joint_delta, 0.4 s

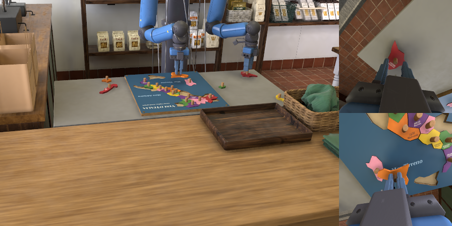R joints -15 -15 128 0 -112 30, 320 -152 56, 0 0 -100, -26 -97 0, 11. L joints 16 -20 127 0 -107 19, 300 277 32, 0 0 -100, 57 -82 0, 38. Torso joints 751. Base. Camera 2025 -867 719, -84 33 -44, 35 94 4

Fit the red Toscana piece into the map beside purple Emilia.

R681356594495549236489 L500501499500500500500 B500500500
